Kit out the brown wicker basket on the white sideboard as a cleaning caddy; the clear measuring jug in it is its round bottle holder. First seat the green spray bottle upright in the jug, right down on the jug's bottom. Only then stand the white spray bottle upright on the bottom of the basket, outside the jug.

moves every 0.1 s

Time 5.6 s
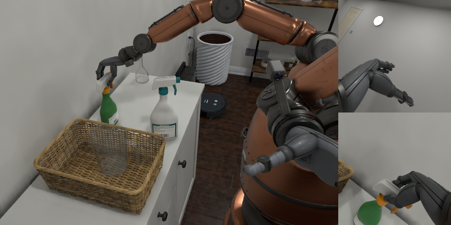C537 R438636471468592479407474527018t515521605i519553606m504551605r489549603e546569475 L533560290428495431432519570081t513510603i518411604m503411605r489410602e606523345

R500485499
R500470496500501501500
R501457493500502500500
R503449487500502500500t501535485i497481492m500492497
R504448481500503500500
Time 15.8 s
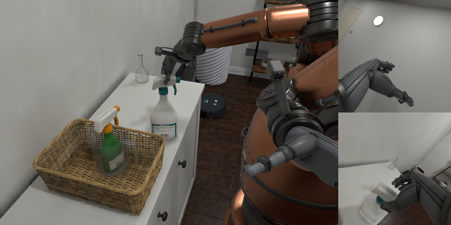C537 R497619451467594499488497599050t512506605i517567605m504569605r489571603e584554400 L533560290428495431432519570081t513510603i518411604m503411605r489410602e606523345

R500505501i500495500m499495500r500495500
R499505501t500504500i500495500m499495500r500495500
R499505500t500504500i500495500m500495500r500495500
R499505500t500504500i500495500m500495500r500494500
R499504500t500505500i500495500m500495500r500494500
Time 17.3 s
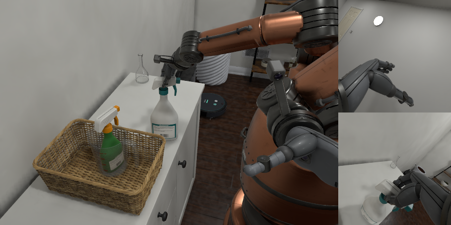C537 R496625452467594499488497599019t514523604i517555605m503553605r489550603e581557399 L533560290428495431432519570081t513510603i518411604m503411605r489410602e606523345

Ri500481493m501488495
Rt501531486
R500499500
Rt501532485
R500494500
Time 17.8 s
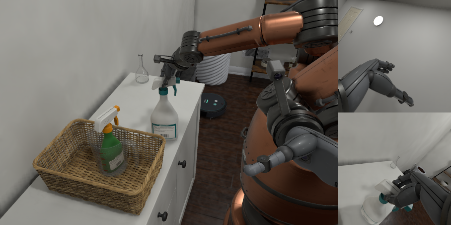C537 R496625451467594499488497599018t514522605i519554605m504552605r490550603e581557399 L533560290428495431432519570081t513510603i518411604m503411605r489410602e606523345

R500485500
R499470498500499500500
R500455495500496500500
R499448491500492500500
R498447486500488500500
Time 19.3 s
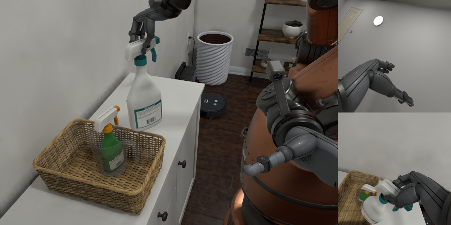C537 R481576409476595478428498569018t514522604i519554605m504552605r490550603e587538413 L533560290428495431432519570081t513510603i518411604m503411605r489410602e606523345

R476510457500485501500
R477516460500487500500
R480516468499490500500t500532486m500489496r500493497
R485513478499494501500
R492507487
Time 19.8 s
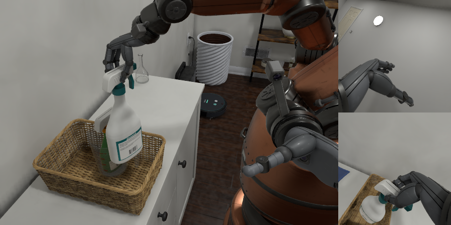C537 R469585389481595474415498552018t513522604i519554605m503552606r489550603e574550411 L532560290428495431432519570081t513510603i518411604m503411605r489410602e606523345

R498501495
hold
hold
hold
hold
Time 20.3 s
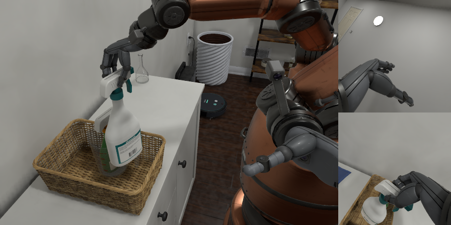C537 R469586388481594473415497552018t513522604i519554605m503552606r489550603e573551411 L532560290428495431432519570081t513510603i518411604m503411605r489410602e606523345

R502496500
hold
R502496501
hold
hold
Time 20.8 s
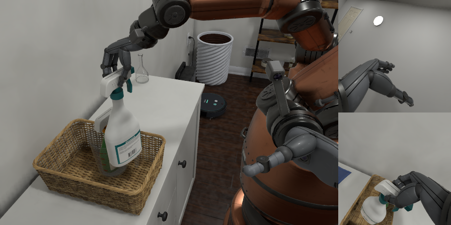C537 R469586388481594473415497552018t513522605i519554605m503552606r489550603e573551411 L532560290428495431432519570081t513510603i518411604m503411605r489410602e606523345

hold
R502506500
R502516499499499500500
R502527499
R502533499
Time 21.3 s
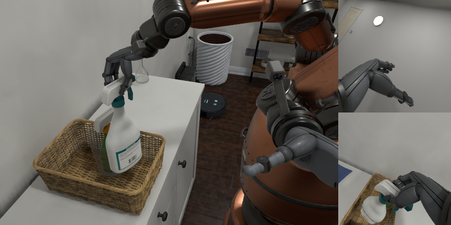C537 R469593387481594473414498552018t513522605i519554605m503552606r489550603e574551409 L533560290428495431432519570081t513510603i518411604m503411605r489410602e606523345

R502538499500500501500
R501539500
R501539500
R501535500
R501527501
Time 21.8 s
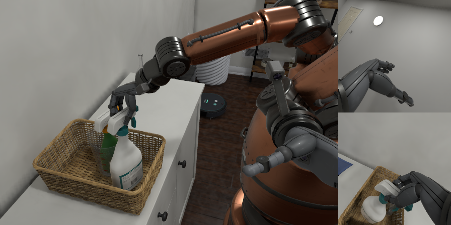C537 R469614387480594473415497552018t513522605i519554605m503552606r489550603e574557404 L532560290428495431432519570081t513510603i518411604m503411605r489410602e606523345

R502519501
R501510500
R501506500
hold
hold
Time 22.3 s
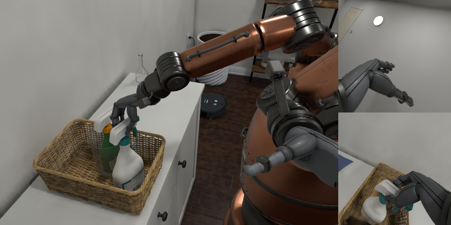C537 R469623387480594473415497552018t513522605i519554605m503552606r489550602e573560403 L533560290428495431432519570081t513510603i518411604m503411605r489410602e606523345

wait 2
R500501500t499517495i499491498m501494498r501497499
Rt499500500i500499500m500499500r500499500
Rt500498500i500502500m500502500r500502500
Rt500497500i500504500m500504500r500504500
Rt500492499i500511500m500509499r500512500
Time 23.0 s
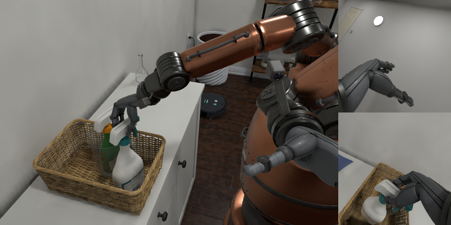C537 R469623387480594473415497552023t513519605i519556605m503554606r489552603e573560403 L533560290428495431432519570081t513510603i518411604m503411605r489410602e606523345

Rt500493499i499512499m500512499r500510499
Rt500497500i499505500m500508500r500509499
Ri499500500m500503500
Rt500502500
hold
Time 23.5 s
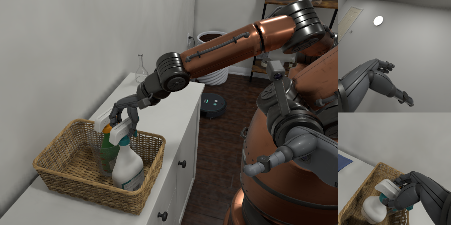C537 R469623387480594473415497552037t513515604i518564605m503564605r489564602e573560403 L533560290428495431432519570081t513510603i518411604m503411605r489410602e606523345

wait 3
R500500501
hold
R500500500
hold
hold
R502491502t499494500i500506500m500506500r500507500
R504482505t499482500i500518500m500518500r501515500
R507473509t500476499i500521500m500524500r501523501
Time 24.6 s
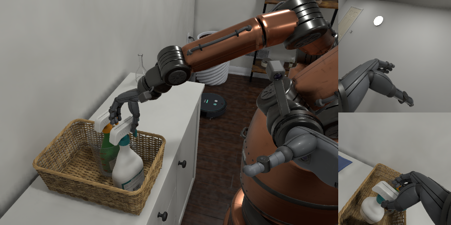C537 R471618389480594473415497552060t512504605i518576606m503576606r489575602e574558404 L533560290428495431432519570081t513510603i518411604m503411605r489410602e606523345

R512467513r500518500
R519466516i500508498
R525469518r500504499
R529474513m500501500
R531479508i500503499e531479502
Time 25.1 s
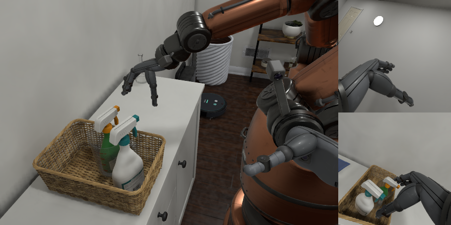C537 R483602397480594472415497552081t513490603i518585605m503589605r490590602e586542409 L533560290428495431432519570081t513510603i518411604m503411605r489410602e606523345

R526485502e526486499
R519491499e518492499
R509496499e509497499
R503499499
hold
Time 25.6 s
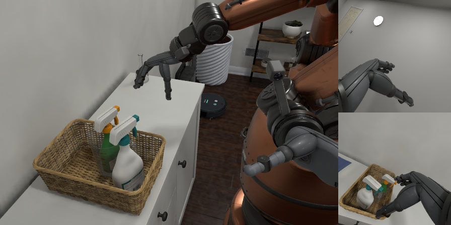C537 R490598397480594473415497552081t513490603i518588605m503589605r490590602e595538408 L533560290428495431432519570081t513510603i518411604m503411605r489410602e606523345

hold
hold
hold
hold
hold
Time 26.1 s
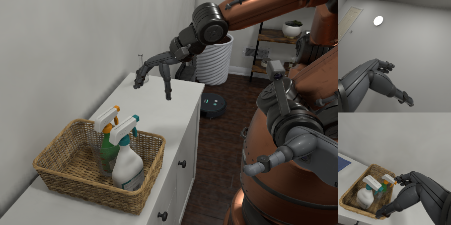C537 R490598397480594473415497552081t513490603i518588605m503589605r490590602e595538408 L533560290428495431432519570081t513510603i518411604m503411605r489410602e606523345

hold
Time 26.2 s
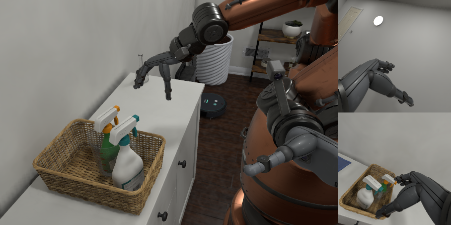C537 R490598397480594473415497552081t513490603i518588605m503589605r490590602e595538408 L533560290428495431432519570081t513510603i518411604m503411605r489410602e606523345

hold
hold
hold
hold
hold
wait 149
done
